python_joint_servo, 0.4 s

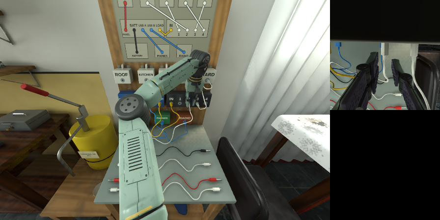R joints -23 110 75 72 -96 -103 -53, 818 -151 264, 19 0 -98, 2 -100 0, 23. Torso joints 608. Base. Head 0 33. Camera 245 0 579, 84 0 -54, 0 -100 0
arm.servo_j([-0.407, 1.912, 1.307, 1.262, -1.677, -1.799, -0.925])
arm.gripper.move(0.023)
torso.move(0.608)
base.move(0.000, 0.000, 0.000)
head.move(0.000, 0.570)

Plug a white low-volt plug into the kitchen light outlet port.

arm.servo_j([-0.489, 1.923, 1.253, 1.441, -1.781, -1.851, -1.051])
head.move(0.001, 0.570)
